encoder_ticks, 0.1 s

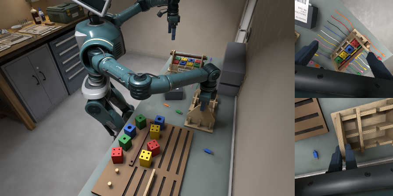R joints 89 56 -89 72 -89 88 -137, 536 -406 987, 2 3 -100, 45 89 4, 8. L joints 110 28 -87 88 -72 103 -118, 467 110 1163, 0 0 -100, 0 100 0, 110. Torso joints 424. Base. Camera 231 -1022 1599, 4 76 -65, 100 -8 -3
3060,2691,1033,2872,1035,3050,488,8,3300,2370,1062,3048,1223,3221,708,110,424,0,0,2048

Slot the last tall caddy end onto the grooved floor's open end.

3056,2686,1029,2868,1032,3048,489,0,3299,2369,1061,3047,1223,3221,708,110,424,0,0,2048
